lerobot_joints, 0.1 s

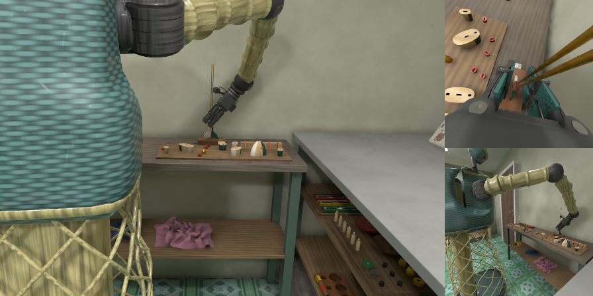R joints 108 39 24 69 2 -56 -115, 855 -378 106, 1 64 -77, 100 -2 -1, 26. Torso joints 722. Base. Camera -826 -316 463, 96 -7 -28, -6 -100 3
{"j1.pos": 107.6, "j2.pos": 38.7, "j3.pos": 24.1, "j4.pos": 69.3, "j5.pos": 1.5, "j6.pos": -55.8, "j7.pos": -114.6, "grip.pos": 23, "t1.pos": 722.4, "forward.pos": 0.0, "left.pos": 0.0, "turn_left.pos": 0.0}

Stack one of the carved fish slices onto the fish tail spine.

{"j1.pos": 107.6, "j2.pos": 39.0, "j3.pos": 24.0, "j4.pos": 68.9, "j5.pos": 1.4, "j6.pos": -56.2, "j7.pos": -114.8, "grip.pos": 23, "t1.pos": 722.3, "forward.pos": 0.0, "left.pos": 0.0, "turn_left.pos": 0.0}
